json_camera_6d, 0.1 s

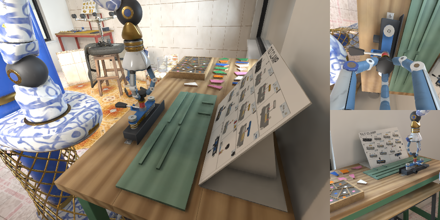R -89 -63 618, 5 85 52, 73 32 -60, 36, tips 0 -26 146, 22 14 146, -23 13 146. Base. Camera 1246, -6 -85 -52
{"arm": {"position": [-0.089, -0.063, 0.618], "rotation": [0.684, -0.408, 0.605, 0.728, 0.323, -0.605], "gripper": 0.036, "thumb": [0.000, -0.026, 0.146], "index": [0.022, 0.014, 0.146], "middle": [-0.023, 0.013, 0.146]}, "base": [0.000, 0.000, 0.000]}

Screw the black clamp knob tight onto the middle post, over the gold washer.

{"arm": {"position": [-0.089, -0.064, 0.618], "rotation": [0.778, -0.359, 0.515, 0.626, 0.378, -0.683], "gripper": 0.021, "thumb": [0.000, -0.002, 0.134], "index": [-0.007, -0.004, 0.128], "middle": [0.006, -0.005, 0.128]}, "base": [0.000, 0.000, 0.000]}
